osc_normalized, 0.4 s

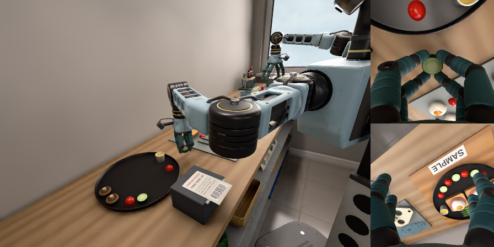R 563 -215 219, 0 0 -100, 0 100 0, 112, tips 19 -66 131, 19 66 131, -19 66 131, -19 -66 131. L 283 498 69, 1 -1 -100, 99 -11 1, 8, tips 19 13 130, 19 -12 130, -19 -11 130, -19 11 131. Base. Camera -271 673 418, 87 -30 -39, -35 -93 -8

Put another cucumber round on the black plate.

[0.000, 0.000, 0.000, 0.000, 0.000, 0.000, -1.00, 0.000, 0.000, 0.000, 0.000, 0.000, 0.000, 0.000, 0.000, 0.000, 0.000, 0.000, 0.000, -0.235, 0.371, -0.138, 0.000, 0.002, -0.234, 1.00, 0.000, 0.000, 0.000, 0.000, 0.000, 0.000, 0.000, 0.000, 0.000, 0.000, 0.000, 0.000, 0.000, 0.000, 0.000]
